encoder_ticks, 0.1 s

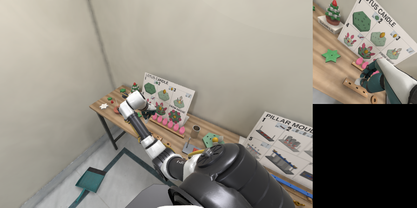R joints 23 6 95 -24 -108 64, 469 -344 158, -3 13 -99, 24 -96 -13, 1, tips 15 39 124, 23 54 125, 6 54 125, -10 43 56, -22 42 51. Torso joints 460. Base. Head -42 42. Camera 54 -59 728, 55 -49 -67, -66 -75 0
2314,2114,3129,1772,819,2777,1,15,39,124,23,54,125,6,54,125,-10,43,56,-22,42,51,460,0,0,2048,1575,2529

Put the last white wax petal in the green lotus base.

2315,2111,3128,1768,819,2777,0,16,55,118,22,48,123,5,45,121,-10,42,56,-22,42,51,460,6,5,2029,1577,2529
